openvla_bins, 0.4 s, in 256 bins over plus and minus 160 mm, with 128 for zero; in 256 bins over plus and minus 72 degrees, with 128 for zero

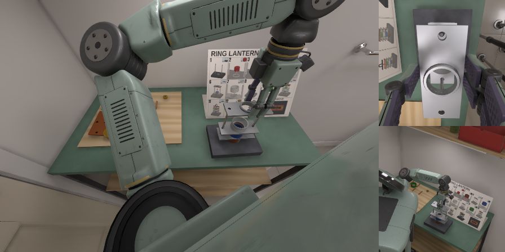R 196 -65 388, 0 61 79, 7 79 -61, 58. Base. Head -27 52. Camera 480, 0 -62 -79

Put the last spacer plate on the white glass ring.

128 132 134 128 128 128 99 128 128 128 128 128
